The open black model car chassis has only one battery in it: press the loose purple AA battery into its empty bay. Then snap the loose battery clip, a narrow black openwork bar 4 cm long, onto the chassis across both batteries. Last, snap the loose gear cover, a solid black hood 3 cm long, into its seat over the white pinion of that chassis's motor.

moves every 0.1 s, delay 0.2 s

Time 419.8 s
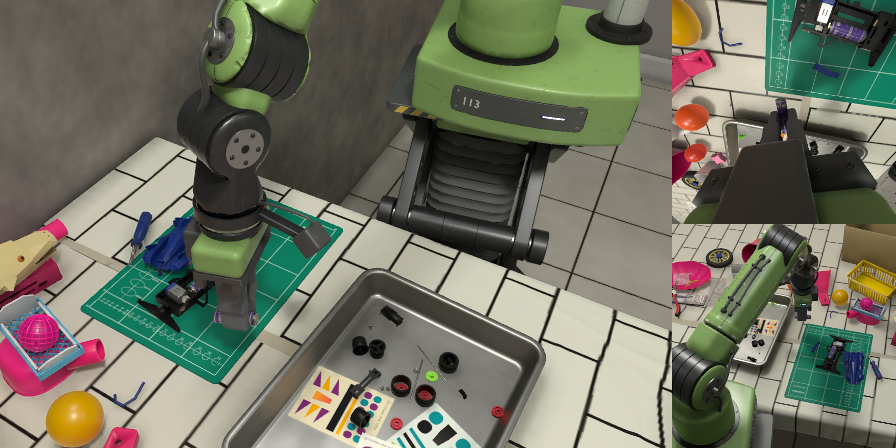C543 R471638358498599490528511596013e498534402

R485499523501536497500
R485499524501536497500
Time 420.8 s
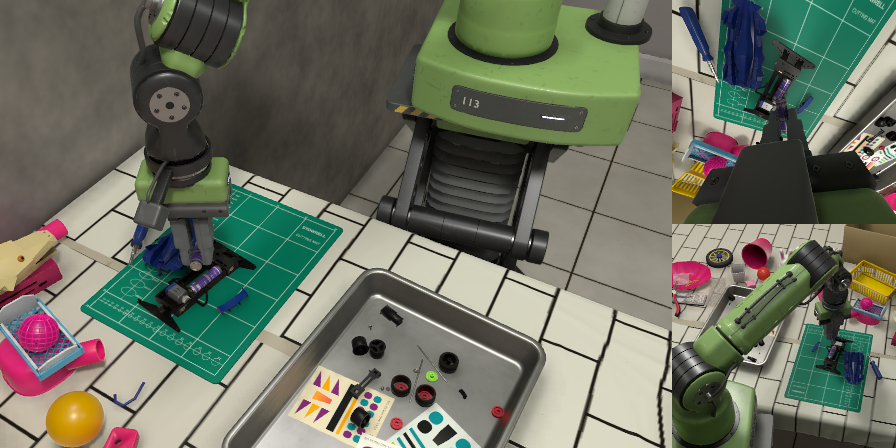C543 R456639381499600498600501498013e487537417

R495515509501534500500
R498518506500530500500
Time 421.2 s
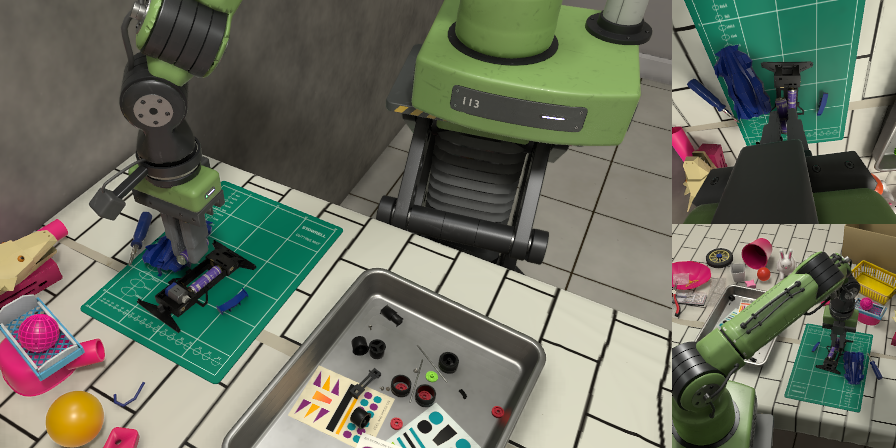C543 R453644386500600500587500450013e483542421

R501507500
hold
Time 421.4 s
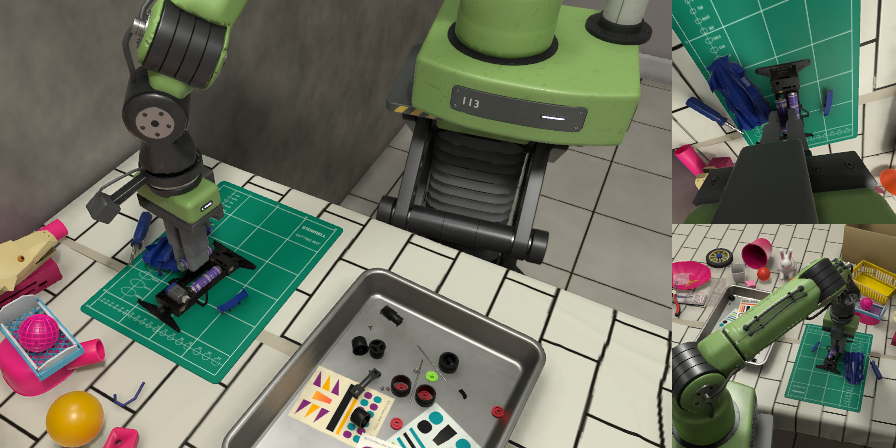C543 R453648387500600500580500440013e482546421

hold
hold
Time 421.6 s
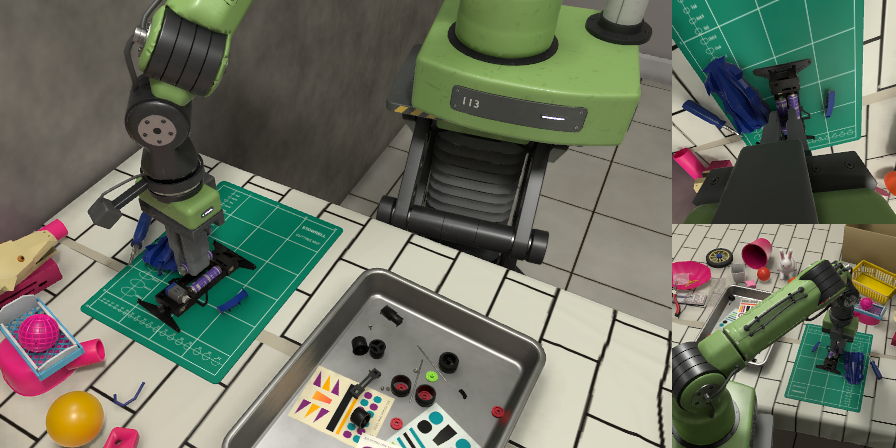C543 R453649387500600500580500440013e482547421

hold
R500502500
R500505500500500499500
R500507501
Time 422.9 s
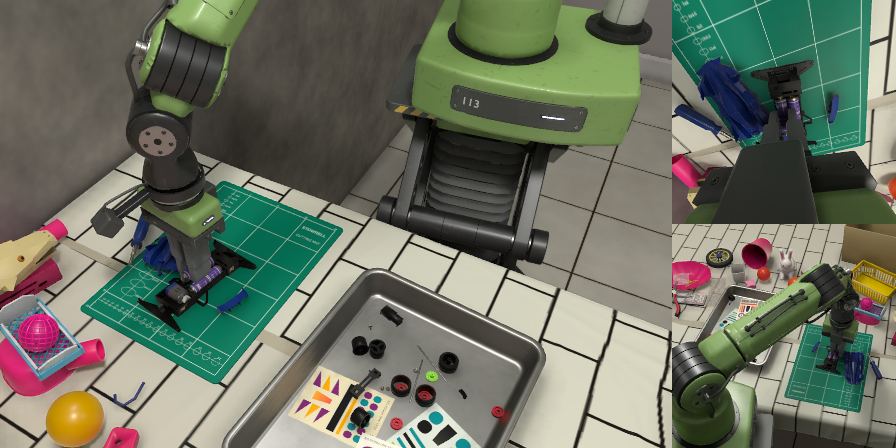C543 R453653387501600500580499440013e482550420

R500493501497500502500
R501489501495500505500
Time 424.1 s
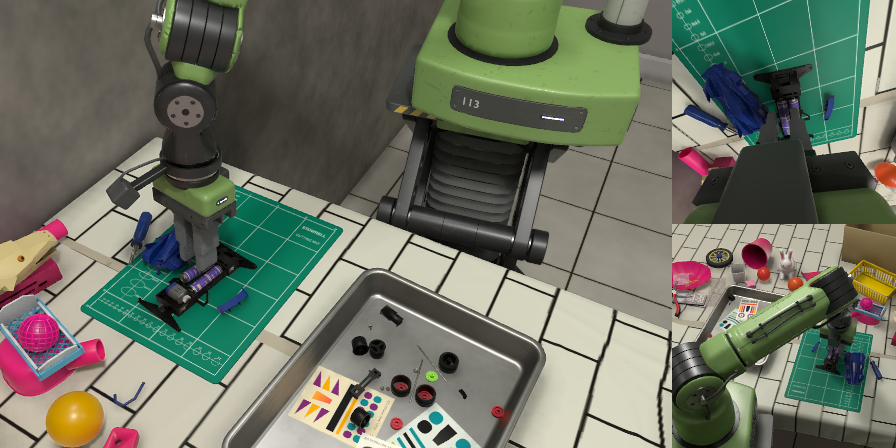C543 R454649389493599490580500440013e480544431

hold
hold
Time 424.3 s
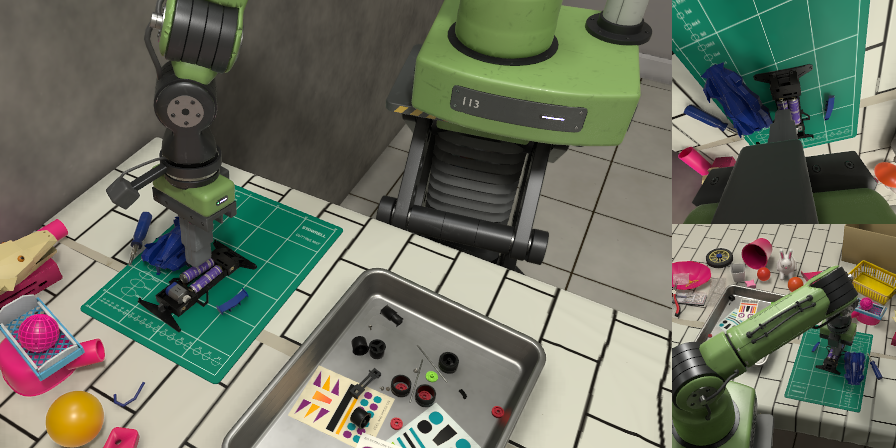C543 R454649389493599490580500440000e480544431

R501502501
R501505501
R500508500
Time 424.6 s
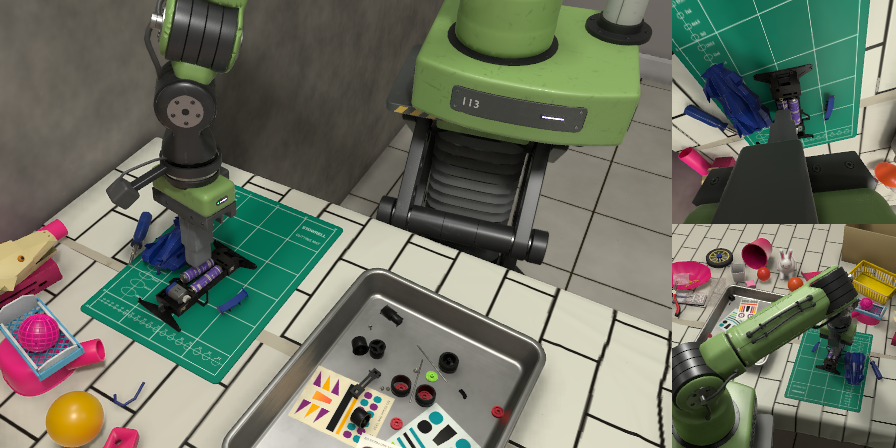C543 R454649389493599490580500440000e480544431

R500509500
R501509501
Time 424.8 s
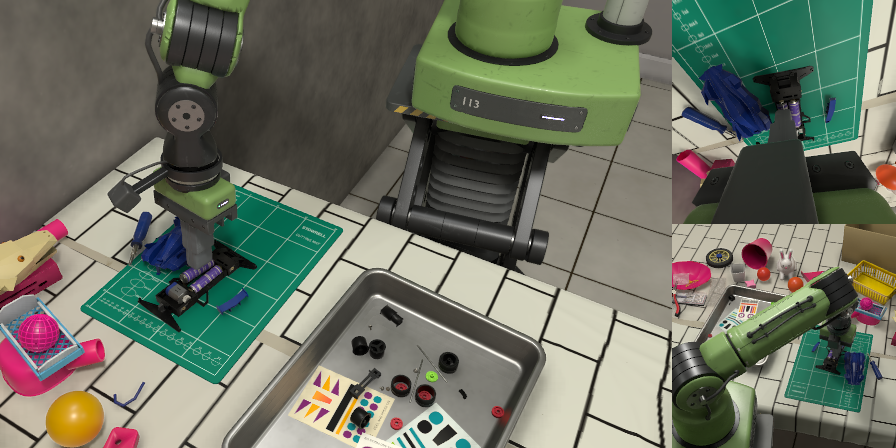C543 R454651389493599490580500440000e479545430

R501509501
R501508501
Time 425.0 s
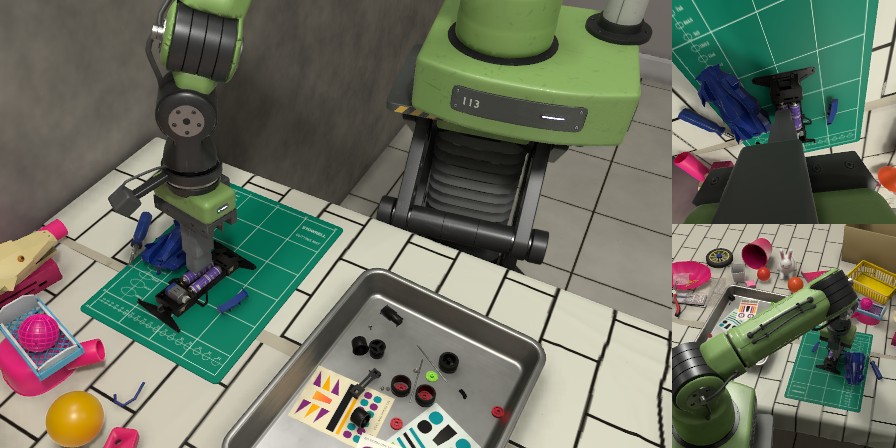C543 R454652389493599490580500440000e479547430

hold
hold
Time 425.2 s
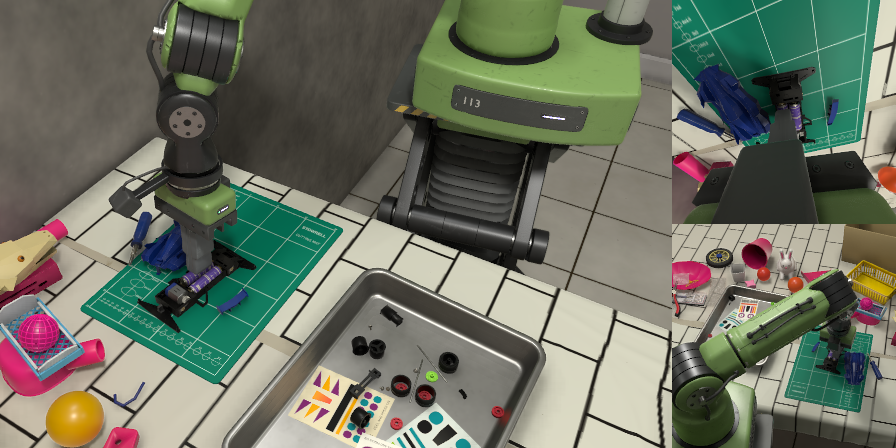C543 R454652389493599490580500440000e479547430

R501509502503500498500
R501509502505500496500
R501510502507500495500
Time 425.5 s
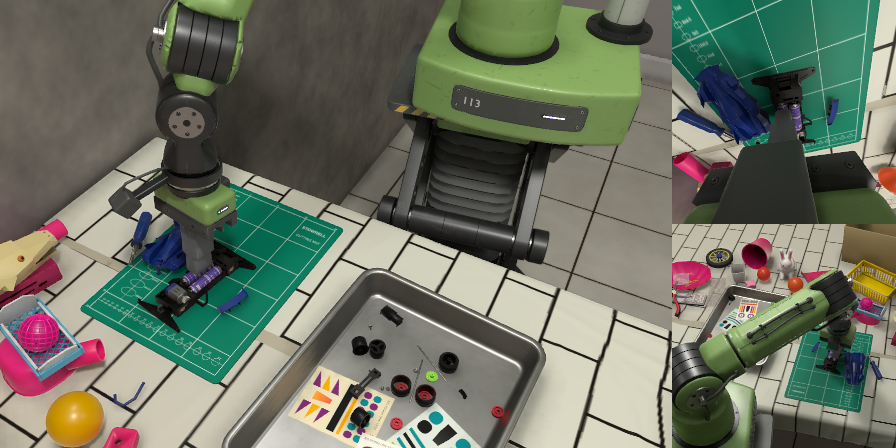C543 R454652389493599490580500440000e479547430

R502510502506500495500
R502509502504500497500
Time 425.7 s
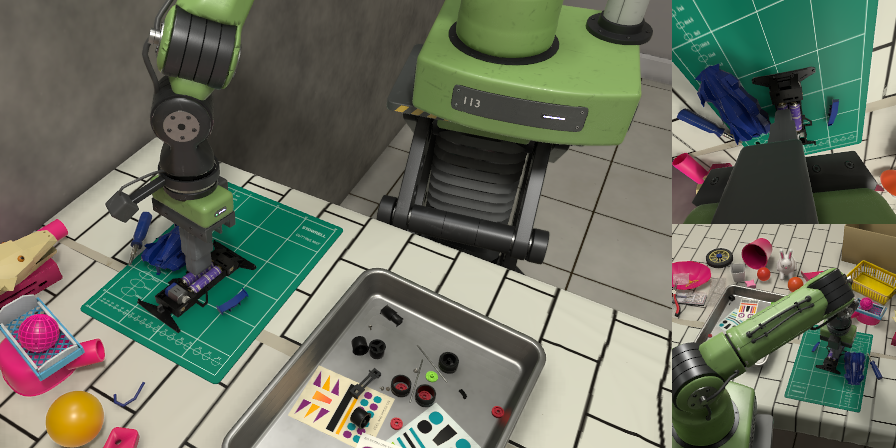C543 R454653389496600494580500440000e480548427

hold
hold
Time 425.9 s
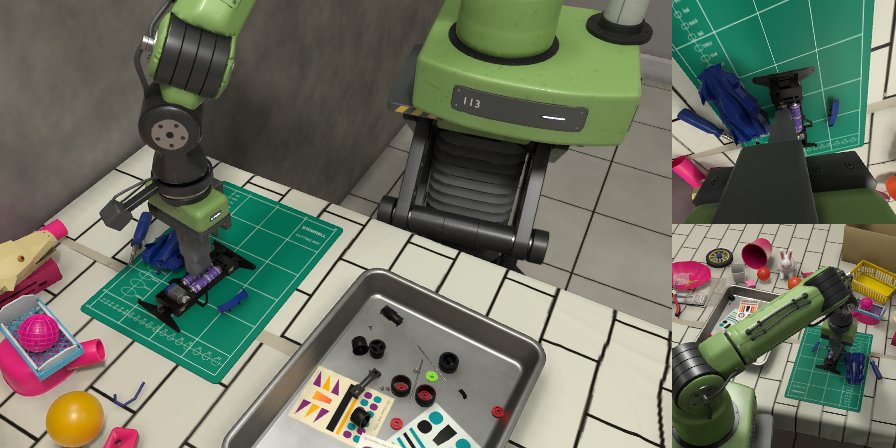C543 R454653388499600498580500440000e481550423

R502503502
R501496502501499500500
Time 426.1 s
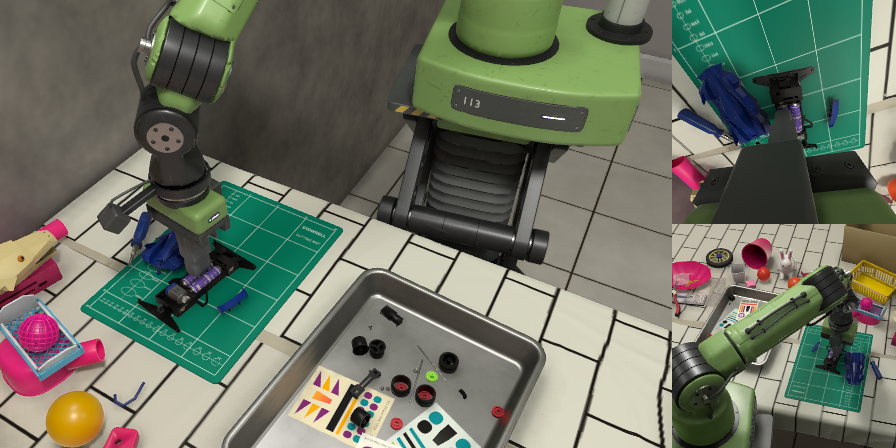C543 R454653388500600499580500440000e481550422

R502482501500494500500
R504468498500487500500
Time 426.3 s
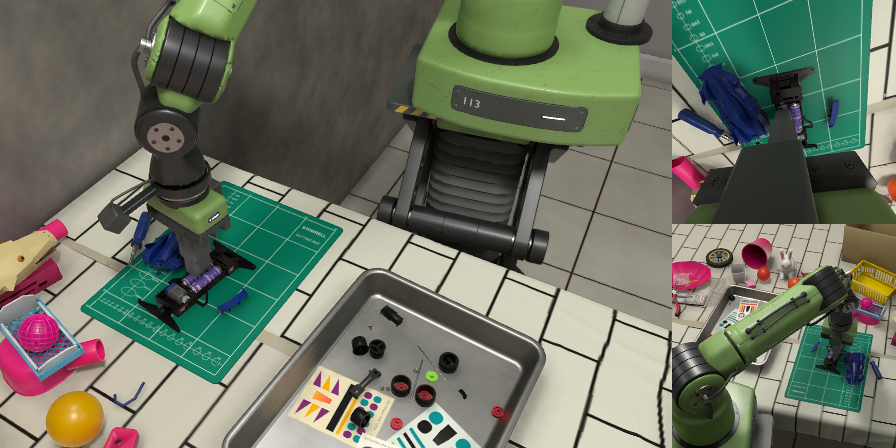C543 R454653389500600500580500440000e481550422

R516467489500479500500
R529476479500472500540
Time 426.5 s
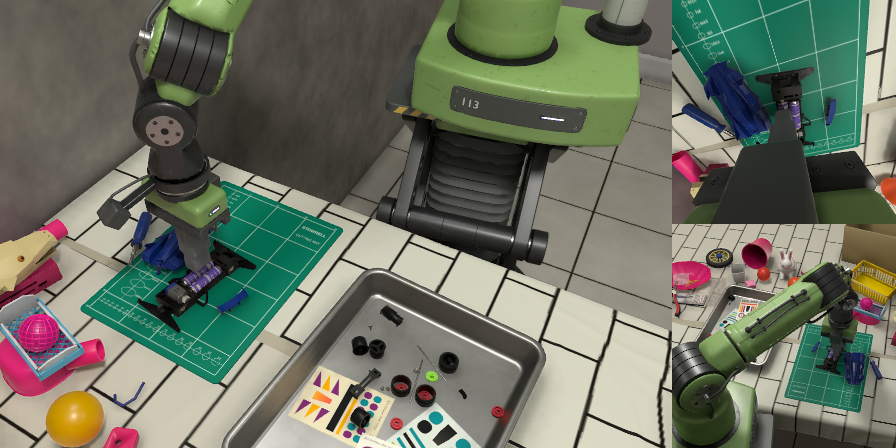C543 R454649388500600500583500444000e481547423

R538487471500470500540
R541495469500472500540
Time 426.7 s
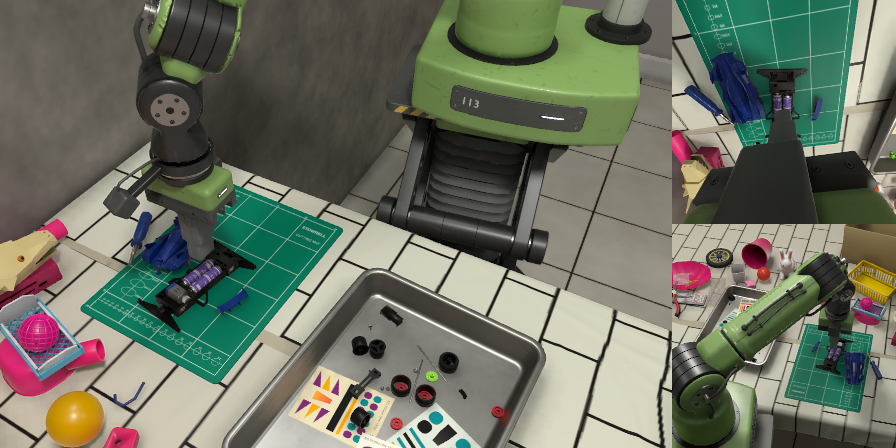C543 R458643386500600500591500459000e483541422

R543499468500473499540
R543500468500473500540
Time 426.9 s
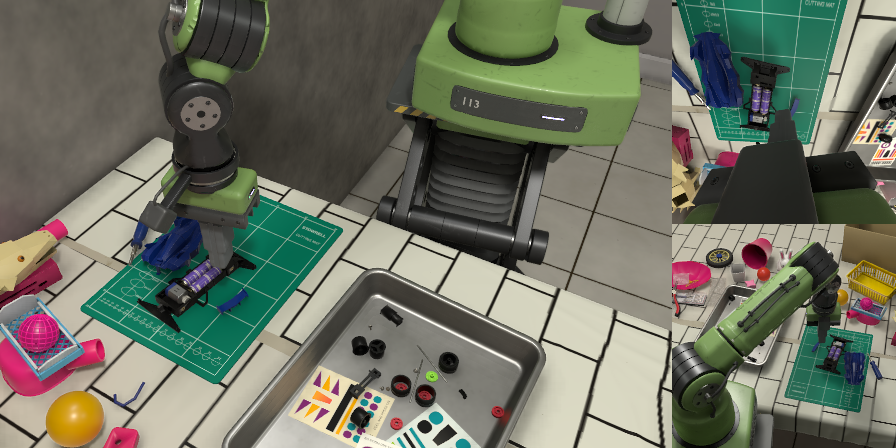C543 R466640379500600500598500480000e486537419

R543499468500474500538
R544499468500473500500
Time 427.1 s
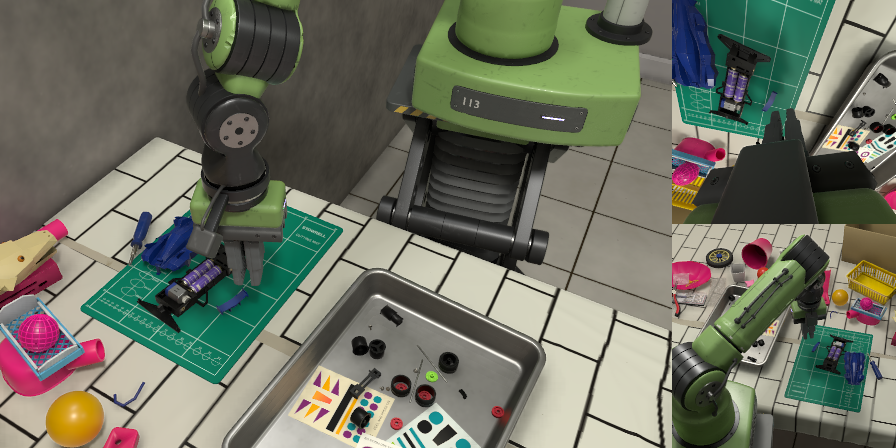C543 R475641372500600500600500499016e489536413

R543499468500473500500
R543500468500473500500
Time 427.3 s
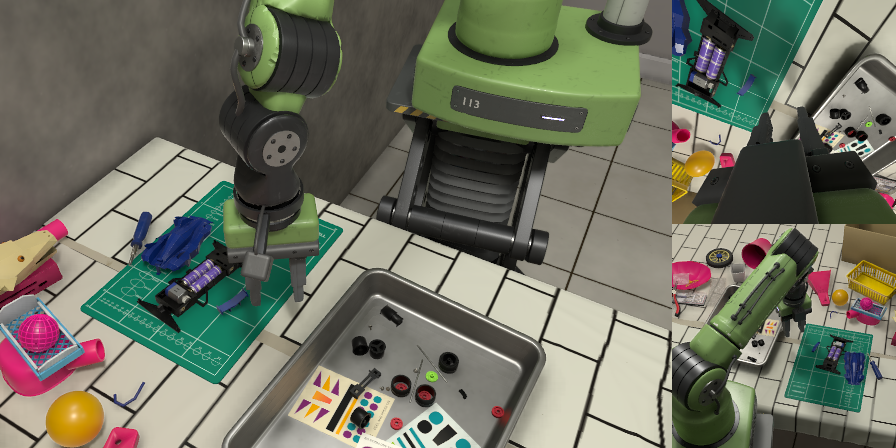C543 R484641366500600500598500518045e493535407

R542501469500474499500
R540504471500474499500
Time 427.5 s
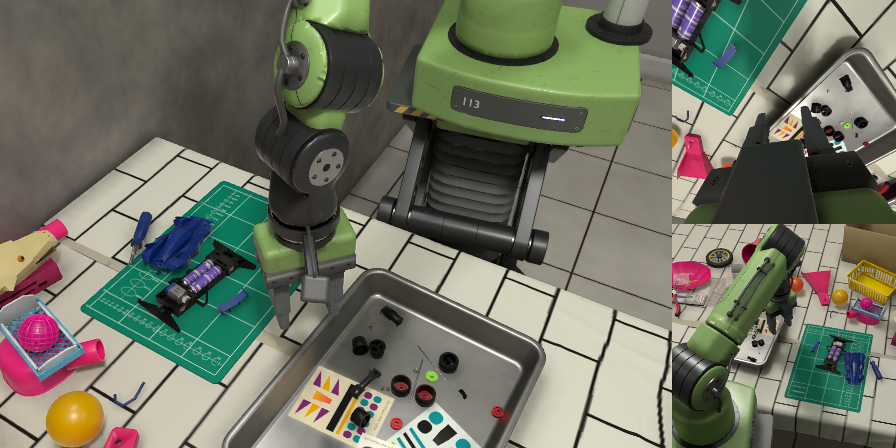C543 R493641359500600500593500538047e498535401

R529512479499476500500
R517521487499479500500
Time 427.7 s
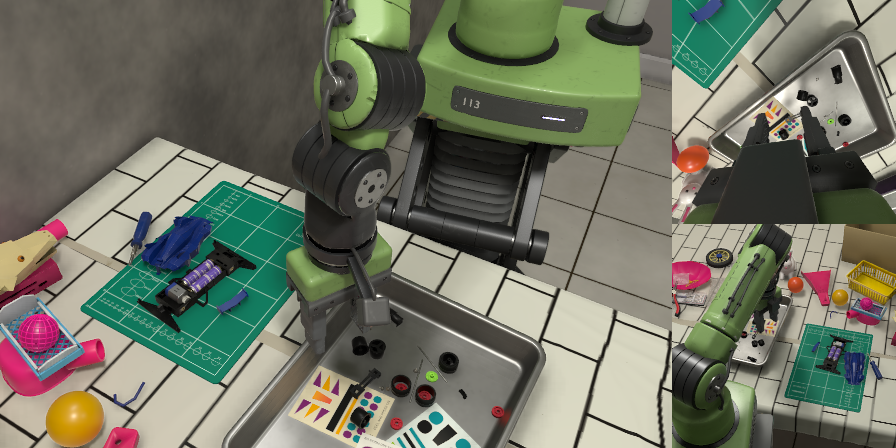C543 R502641352500600500584500554047e504535395

R507521495500487500500
R502515499
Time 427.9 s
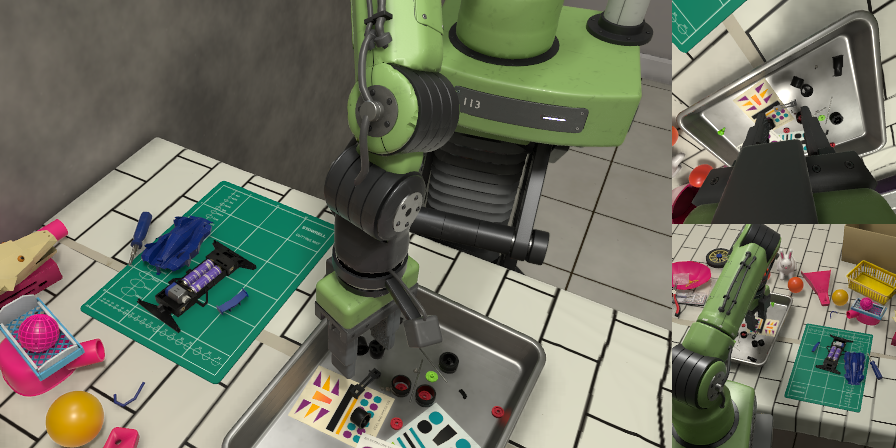C543 R507645348500600500573500568047e508537390

R500507501
hold
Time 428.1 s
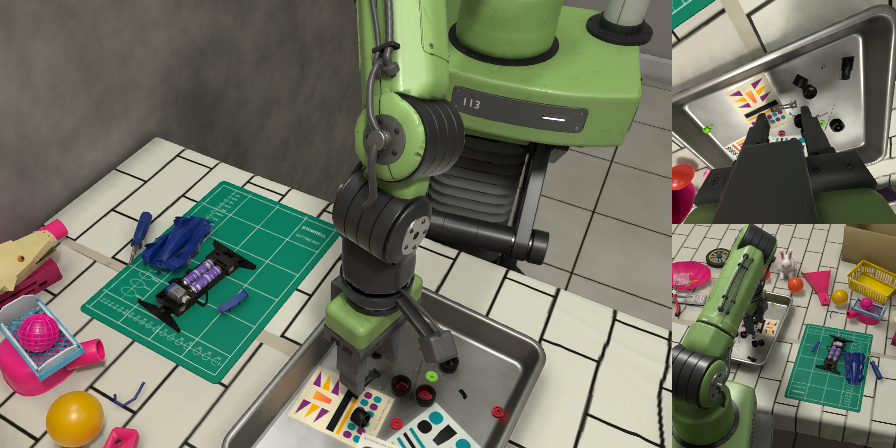C543 R508649347500600500568500574047e510541388

hold
hold
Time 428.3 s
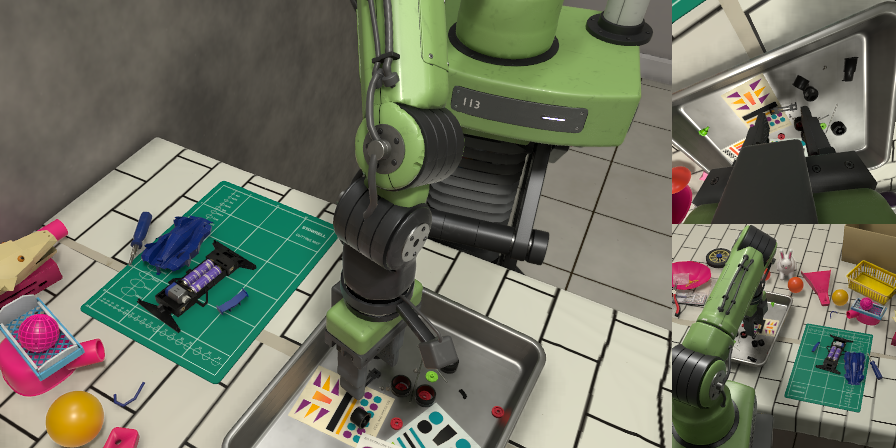C543 R508651347500600500568500574047e510543387

hold
R499502501
R499506501499499500500
R499509500
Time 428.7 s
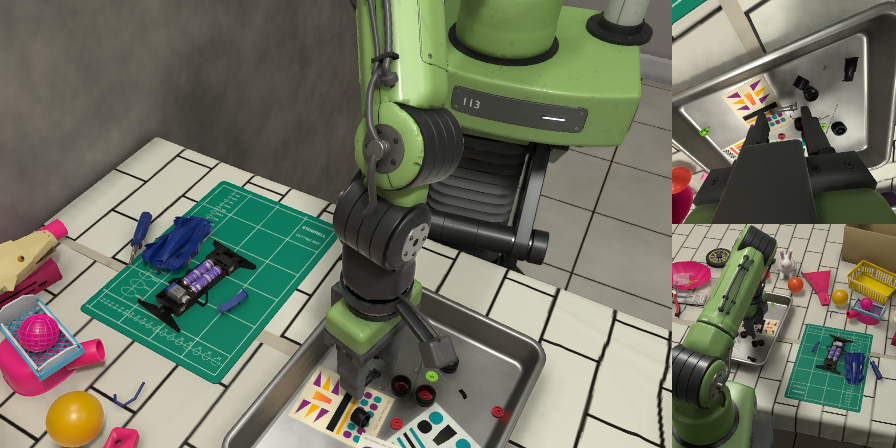C543 R508651347500600500568500574047e510543387

R499509501
R500508501
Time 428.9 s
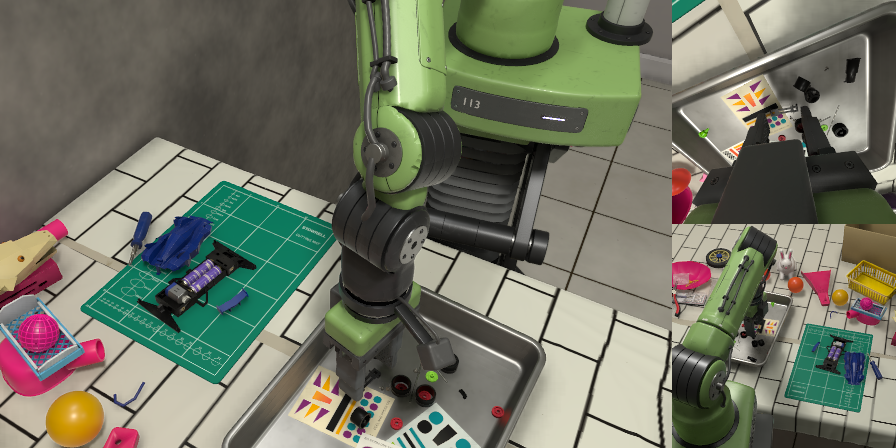C543 R508652347500600500567500574047e510544387

R500507501
hold
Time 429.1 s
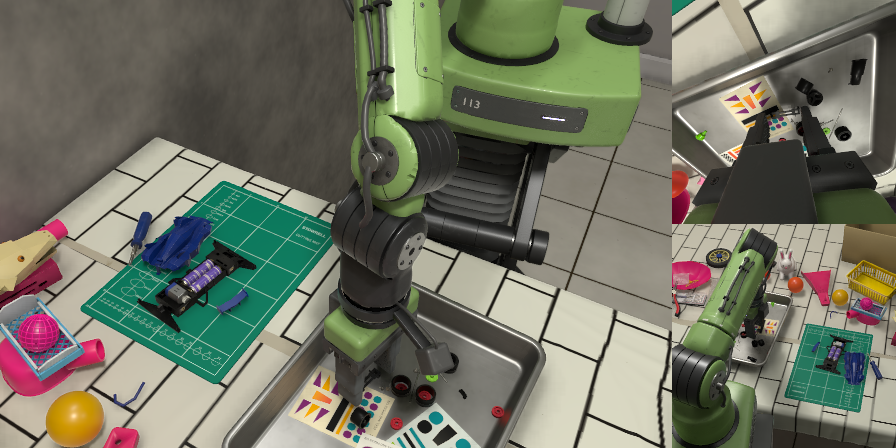C543 R508654347500600500567500574047e510546387

hold
hold
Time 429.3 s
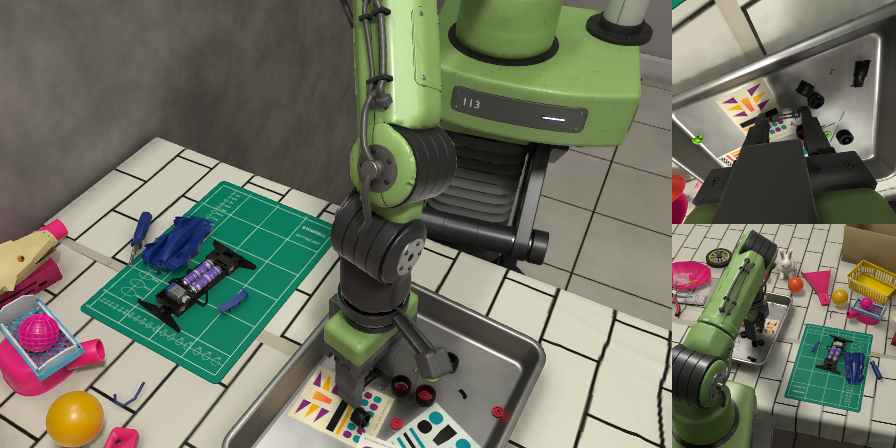C543 R508656347500600499567500574047e510547386

R500499501500500500460
R500499501500500500460
R500499501500500500460
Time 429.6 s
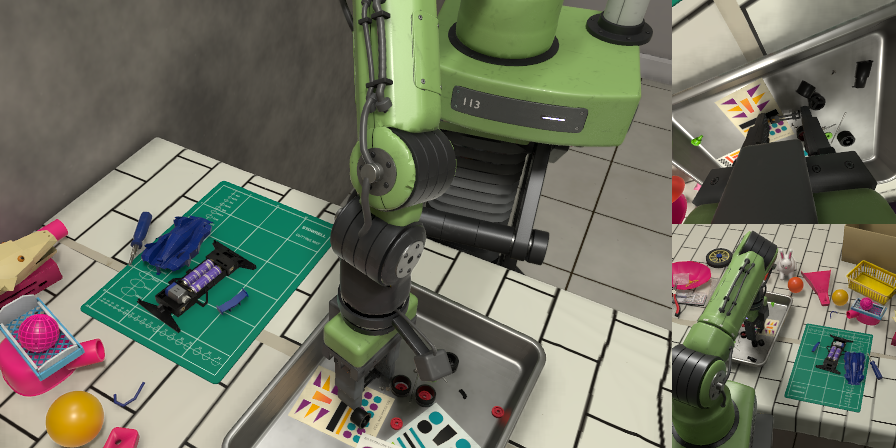C543 R508656347500600499567500574047e510547386

hold
hold
R500499500500500500490
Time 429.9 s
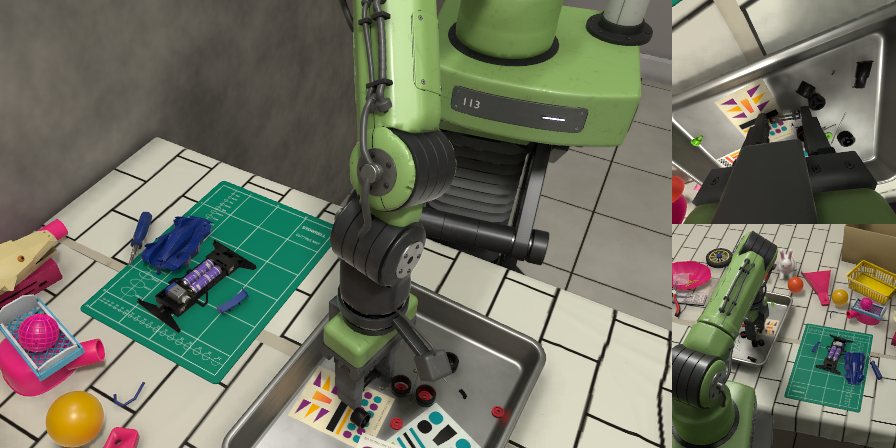C543 R508656347500600500567500574043e510548386

R500499500500500500490e498503501
R500499501500500500490
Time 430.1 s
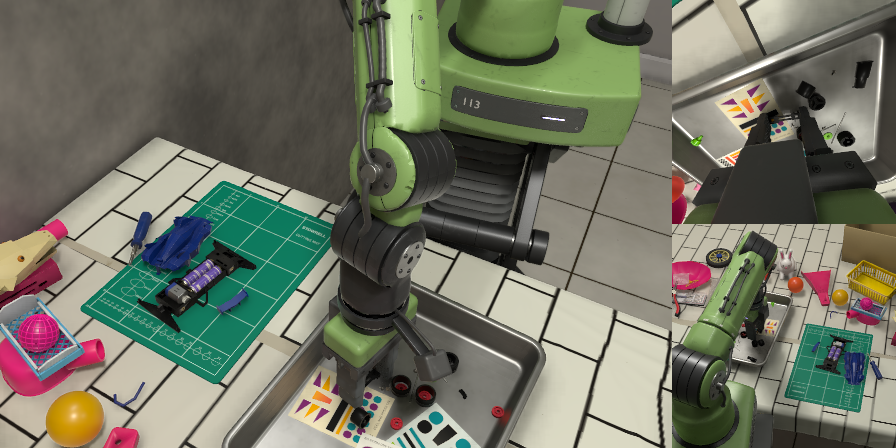C543 R508656347500600500567500574042e510548386

hold
hold
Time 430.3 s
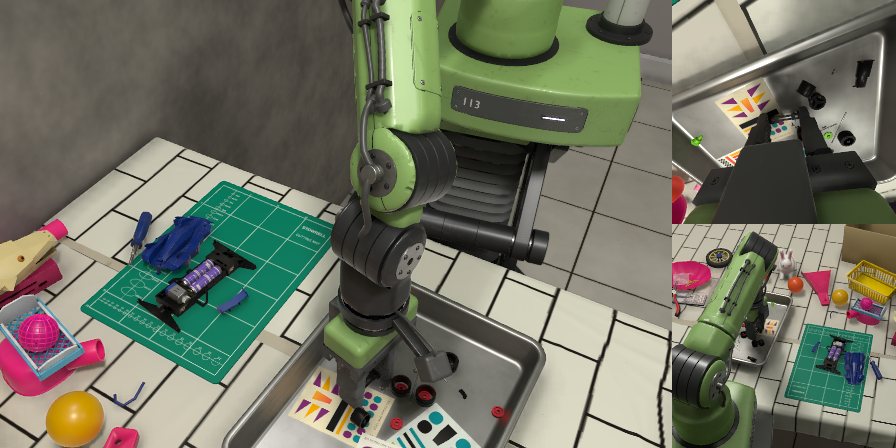C543 R508656347500600500567500574042e509548386

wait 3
R500493501
R500486502500498500500
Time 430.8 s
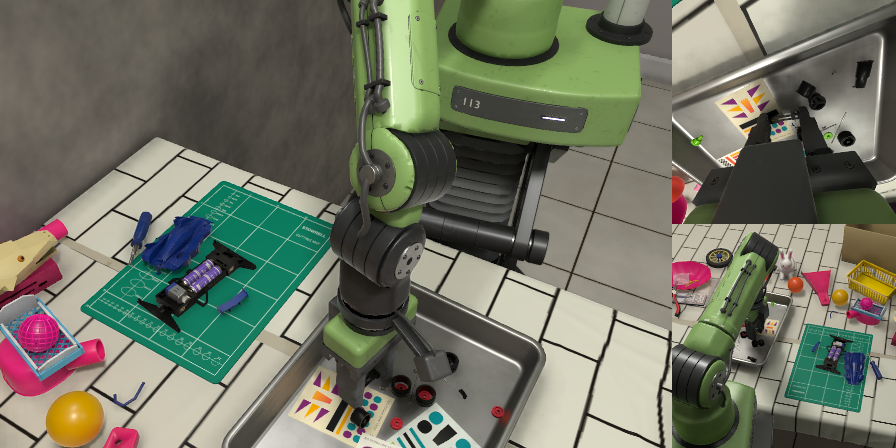C543 R508656347500600500567500574042e509548387

R500474502500491500500
R498465503500482500500
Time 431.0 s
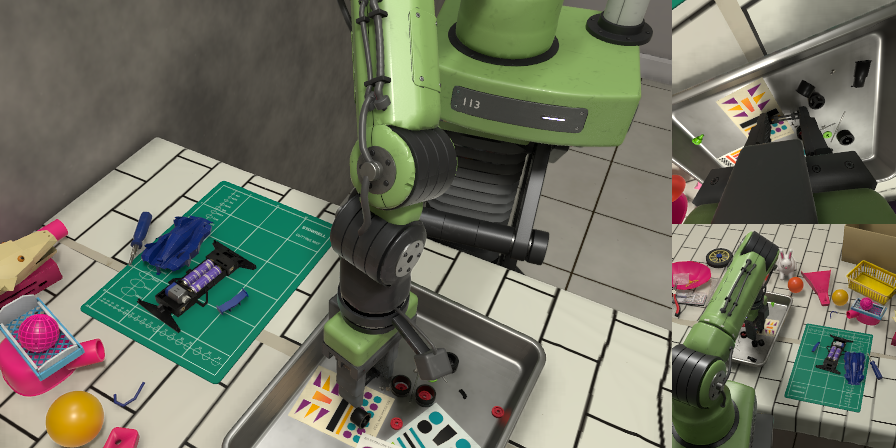C543 R508655347500600500567500574042e509548387

R489463509500474500500
R478469517501469499500
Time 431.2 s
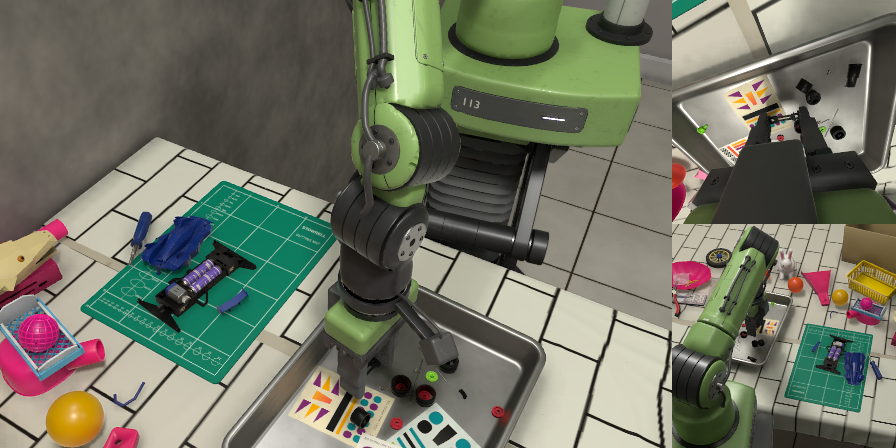C543 R508649347500600499561501580042e509543388

R466482526501468499500
R459493531500469500500
